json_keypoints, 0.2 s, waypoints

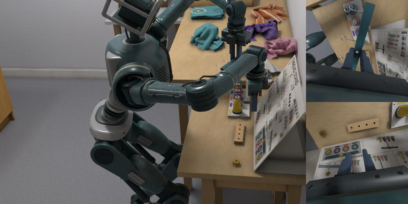R 477 -181 164, 0 0 -100, 11 99 0, 29. L 428 59 248, 0 1 -100, 80 -60 0, 17. Base. Camera 290 -1539 1021, -12 85 -52, 99 8 -9
{"right": {"points": [477.1, -181.2, 284.4, 474.7, -205.6, 164.5, 480.1, -157.1, 164.4]}, "left": {"points": [428.2, 58.5, 367.8, 443.4, 48.0, 247.8, 413.4, 70.3, 247.9]}, "base": [0.0, 0.0, 0.000]}

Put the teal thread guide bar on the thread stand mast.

{"right": {"points": [477.2, -179.9, 284.2, 475.5, -204.8, 164.4, 480.8, -156.3, 164.1]}, "left": {"points": [460.4, 85.3, 377.8, 475.8, 84.3, 257.9, 446.6, 89.7, 257.8]}, "base": [-0.5, -0.3, 0.000]}
